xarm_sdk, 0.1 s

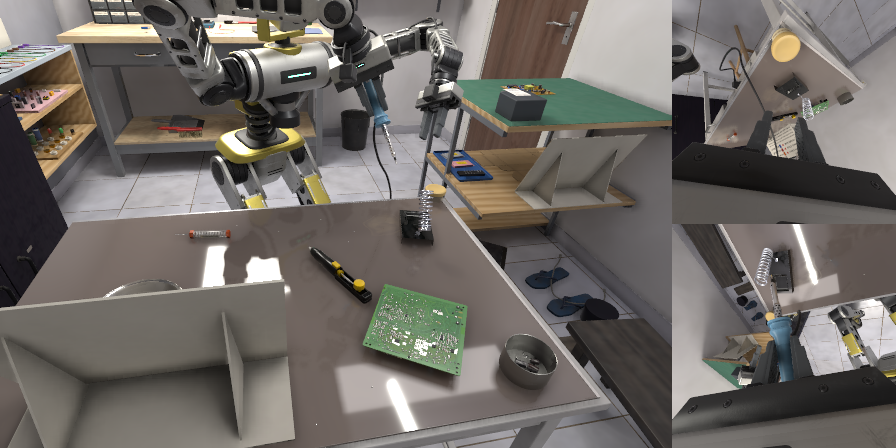R 452 -60 1007, 8 49 -87, -61 -67 -43, 19. L 436 171 892, 34 -62 -71, 90 -1 44, 32. Base. Camera 966 -629 1242, -61 56 -57, 66 75 3
right.set_servo_cartesian([452.3, -59.8, 1006.9, -153.8, 14.0, -35.6])
right.set_gripper_position(146)
left.set_servo_cartesian([436.3, 170.8, 892.3, 148.2, 33.8, 70.3])
left.set_gripper_position(251)
base.move(0.0, 0.0, 0.0)

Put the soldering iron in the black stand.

right.set_servo_cartesian([452.5, -60.1, 1007.0, -153.6, 14.1, -35.5])
right.set_gripper_position(0)
left.set_servo_cartesian([436.6, 170.5, 892.2, 148.2, 33.8, 70.3])
base.move(-24.7, -1.5, 6.3)
